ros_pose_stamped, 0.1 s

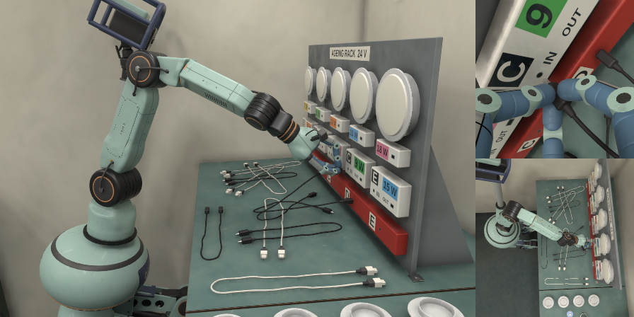R 622 -179 941, 77 0 -63, -63 -3 -77, 6, tips 0 -8 142, 12 5 144, -11 4 144. Base. Camera 319 -1088 1252, 4 96 -29, 100 -6 -4
pose: {position: {x: 0.6219, y: -0.1792, z: 0.9414}, orientation: {x: -0.648, y: 0.630, z: -0.308, w: 0.297}}
gripper: {position: 0.0061}
thumb: {thumb_x: 0.0000, thumb_y: -0.0085, thumb_z: 0.1421}
index: {index_x: 0.0118, index_y: 0.0047, index_z: 0.1438}
middle: {middle_x: -0.0112, middle_y: 0.0042, middle_z: 0.1439}
base: {forward: 0.0000, left: 0.0000, turn_left: 0.000}

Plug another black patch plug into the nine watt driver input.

pose: {position: {x: 0.6245, y: -0.1787, z: 0.9424}, orientation: {x: -0.651, y: 0.629, z: -0.304, w: 0.296}}
gripper: {position: 0.0000}
thumb: {thumb_x: 0.0000, thumb_y: -0.0065, thumb_z: 0.1414}
index: {index_x: -0.0092, index_y: 0.0007, index_z: 0.1308}
middle: {middle_x: 0.0098, middle_y: 0.0012, middle_z: 0.1309}
base: {forward: 0.0000, left: -0.0001, turn_left: 0.000}
